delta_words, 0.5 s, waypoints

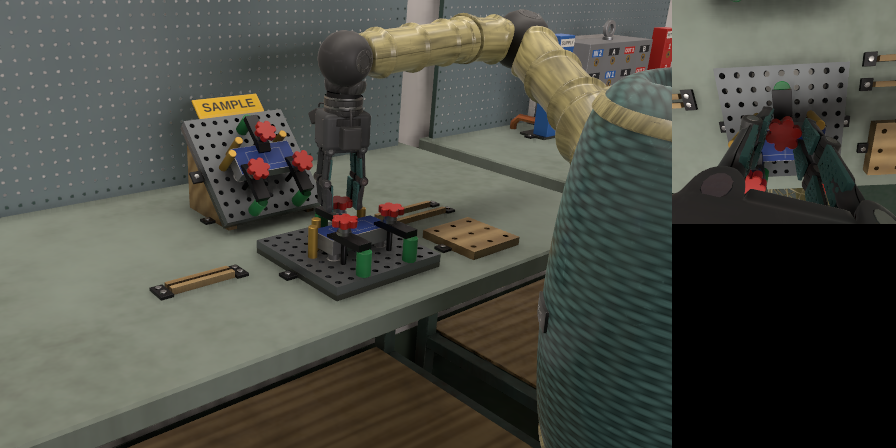R 19 381 1121, 0 100 1, 95 0 32, 39. Base. Camera 489, 1 36 93, 100 -3 0

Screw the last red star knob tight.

R up 1 cw 11 close 8 B500500500
